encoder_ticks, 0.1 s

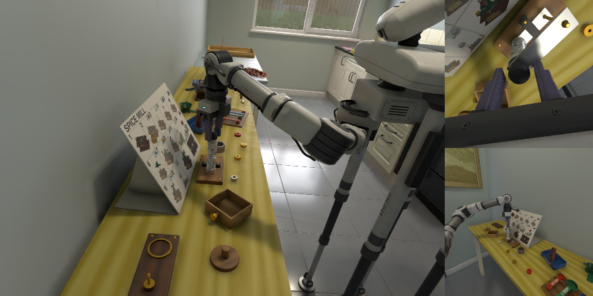R joints -62 105 70 98 72 106 170, 709 86 1021, 0 0 -100, -52 -85 0, 40. Torso joints 547. Camera 664 874 1402, 1 -88 -48, -99 -6 8
1343,3241,2849,3168,2863,3258,3980,40,547

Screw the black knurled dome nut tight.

1338,3257,2860,3168,2850,3244,3858,40,547
